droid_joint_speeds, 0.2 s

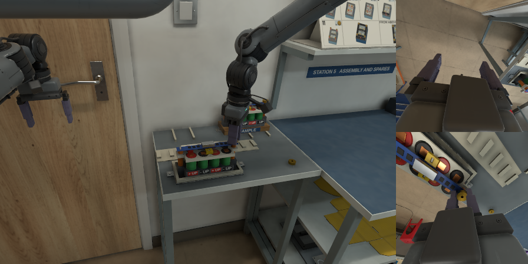R joints 44 78 -91 115 -49 -26 71, 263 -395 113, 0 0 -100, 72 -69 0, 23. L joints 1 -2 -13 106 -5 -107 18, 419 146 174, 0 0 -100, 0 -100 0, 94. Torso joints 582. Base. Camera -325 -77 507, 83 -27 -49, -30 -95 2

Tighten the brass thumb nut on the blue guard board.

[-0.05, -0.01, 0.04, -0.01, 0.00, -0.01, 2.19, 1.00, 0.00, 0.00, 0.00, -0.01, 0.00, 0.01, 0.00, 0.00, 0.003, 0.000, 0.000, 0.00]
